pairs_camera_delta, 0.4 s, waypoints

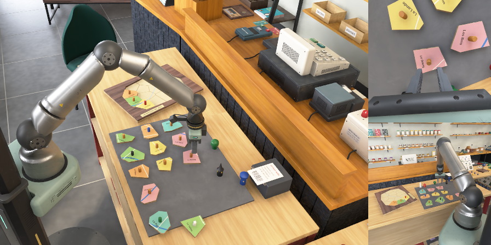R 41 102 1520, -2 76 65, 1 -65 76, 30. Base. Camera 1134, 1 -76 -65

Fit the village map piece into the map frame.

position x=-12 y=+31 z=+27 rotation rx=-0.1 ry=+0.1 rz=+0.0 | base forward=+0 left=+0 turn_left=+0.0
